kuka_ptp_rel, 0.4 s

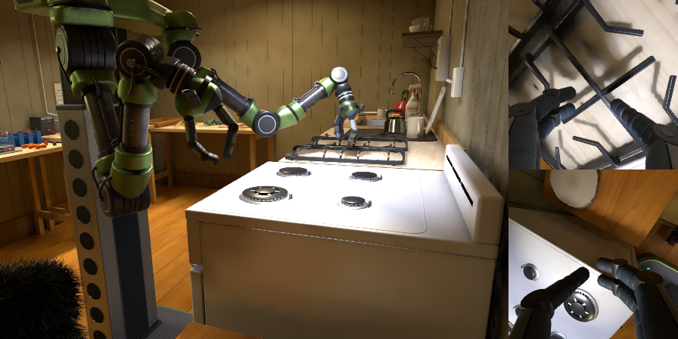R joints 28 20 138 47 -107 156, 499 -315 1074, 31 9 -94, -81 -49 -32, 8, tips 0 -13 145, 12 12 146, -12 12 146. L joints 33 45 80 30 -111 114, 612 543 991, -8 19 -98, 70 -69 -19, 43, tips 0 30 145, 12 -30 147, -12 -29 147. Torso joints 559. Base. Camera 843 -952 1205, -38 90 -22, 92 38 -3

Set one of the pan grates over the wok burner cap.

R: PTP_REL {A1 -0.01, A2 0.05, A3 -0.02, A4 0.00, A5 -0.03, A6 0.02}
R: GRIP(8.7)
L: PTP_REL {A1 -0.06, A2 -0.87, A3 -0.67, A4 -0.30, A5 1.35, A6 -0.76}
L: GRIP(42.9)
